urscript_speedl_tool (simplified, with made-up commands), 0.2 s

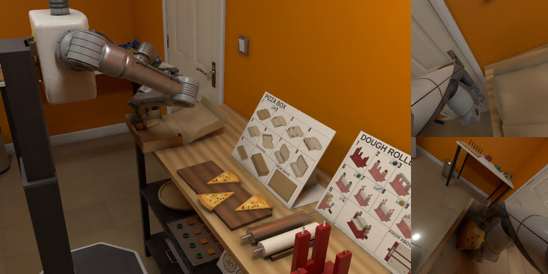R -306 791 1750, -1 100 2, -36 -2 93, 58, tips 12 11 134, 26 88 136, 7 83 135, -11 45 64. L -161 664 1912, 15 98 -11, -76 4 -65, 0, tips 22 -47 87, 18 -52 135, 7 -48 81, -11 -43 71. Base. Camera 810, 0 44 90, 100 0 0

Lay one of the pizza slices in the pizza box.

right: speedl(in_tool([0.000, 0.000, 0.000, 0.00, 0.00, 0.00]), a=5)
right: rq_move(112)
right: set_thumb([0.010, -0.036, 0.001])
right: set_index([0.001, 0.021, 0.001])
right: set_middle([0.001, 0.017, 0.002])
right: set_ring([0.000, 0.000, 0.000])
left: speedl(in_tool([0.000, 0.000, 0.000, 0.00, 0.00, 0.00]), a=5)
left: rq_move(255)
left: set_thumb([0.000, 0.000, 0.000])
left: set_index([0.000, 0.000, 0.000])
left: set_middle([0.000, 0.000, 0.000])
left: set_ring([0.000, 0.000, 0.000])
set_base([0.000, 0.000, 0.00])
